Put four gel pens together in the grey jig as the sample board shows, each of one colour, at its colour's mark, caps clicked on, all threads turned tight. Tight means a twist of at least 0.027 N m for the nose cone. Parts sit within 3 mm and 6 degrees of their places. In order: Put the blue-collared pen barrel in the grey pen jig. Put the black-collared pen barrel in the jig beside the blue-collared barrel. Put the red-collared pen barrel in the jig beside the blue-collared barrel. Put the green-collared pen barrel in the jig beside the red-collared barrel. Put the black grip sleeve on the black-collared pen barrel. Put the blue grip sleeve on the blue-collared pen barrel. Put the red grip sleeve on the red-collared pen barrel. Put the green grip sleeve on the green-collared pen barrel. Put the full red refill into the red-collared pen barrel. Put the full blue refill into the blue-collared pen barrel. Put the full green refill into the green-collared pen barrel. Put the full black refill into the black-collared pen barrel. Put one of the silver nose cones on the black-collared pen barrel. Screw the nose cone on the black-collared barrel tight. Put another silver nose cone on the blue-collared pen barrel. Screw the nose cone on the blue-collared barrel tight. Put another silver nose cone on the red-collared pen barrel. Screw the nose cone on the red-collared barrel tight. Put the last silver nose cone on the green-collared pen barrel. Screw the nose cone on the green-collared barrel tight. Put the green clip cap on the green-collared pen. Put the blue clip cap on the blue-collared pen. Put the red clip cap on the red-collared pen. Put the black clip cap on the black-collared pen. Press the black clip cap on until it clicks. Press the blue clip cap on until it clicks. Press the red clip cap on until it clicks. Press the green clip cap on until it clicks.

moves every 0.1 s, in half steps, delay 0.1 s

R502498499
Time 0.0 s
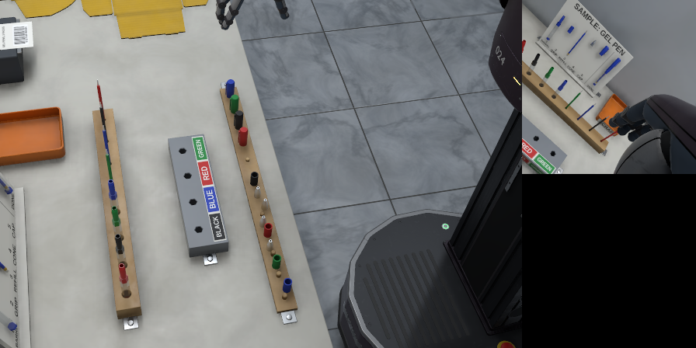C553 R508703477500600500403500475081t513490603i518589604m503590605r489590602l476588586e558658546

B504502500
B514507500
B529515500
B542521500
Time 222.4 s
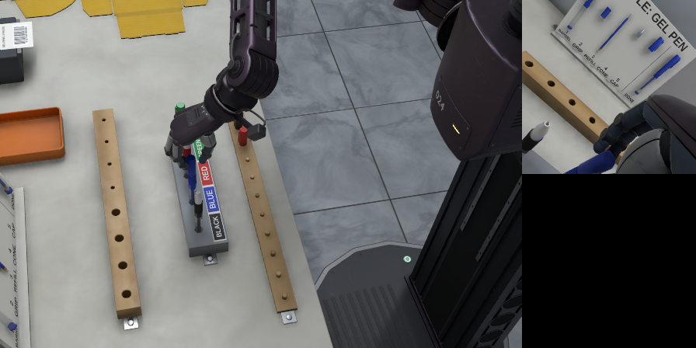C553 R484750441500600501402500480022t513520605i520554606m505556606r492534552l482534547e515686510

Rr500500502l500500501
Rl500500501
Rl500500501
hold
R502496499l501500501
R503484501
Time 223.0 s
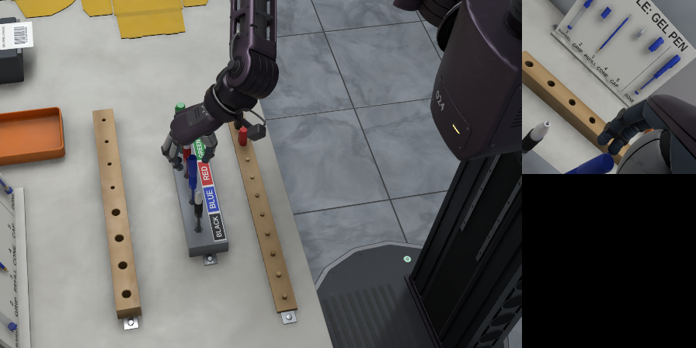C553 R484750441500600501402500480032t512517605i520561606m505561605r492534555l481534549e515686510

R505472504
R514460517l500499501e512472521
R525456536
R540470565
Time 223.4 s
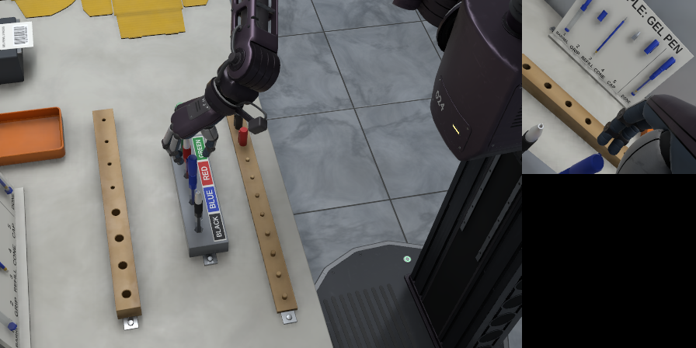C553 R484745442500600501402500480032t512517605i520561606m505561605r492534555l482533549e516683512

R553490588r500500501
R559514598
R557534594
R551558582499500498500
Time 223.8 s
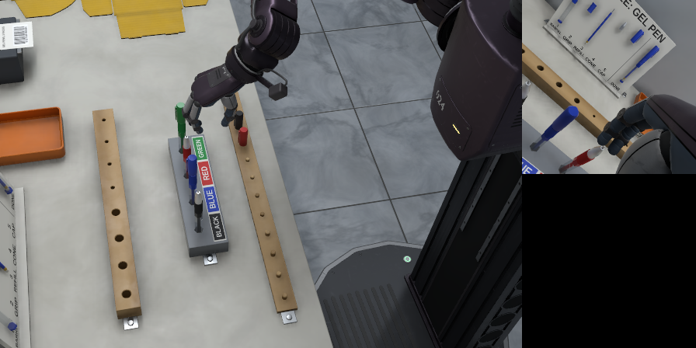C553 R493742457499600501402500480032t512517605i520561606m505561605r492534556l482533550e524683528

R544578572
R538588563e549544554
R535590558
R530580547500500500500
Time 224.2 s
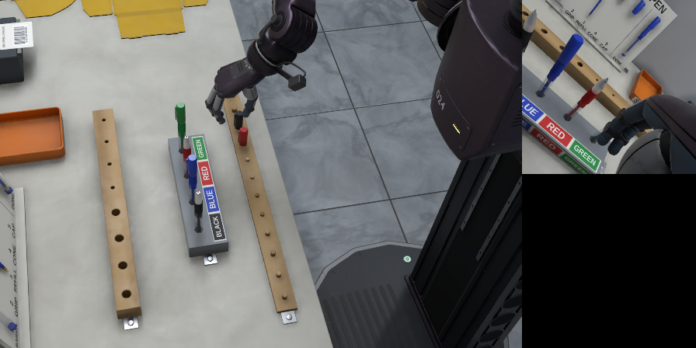C553 R502756472500600500402500480032t512517605i520561606m505561605r492534556l482533550e535692541

R523568537
R516550523
R509536513e514522510
R505518504
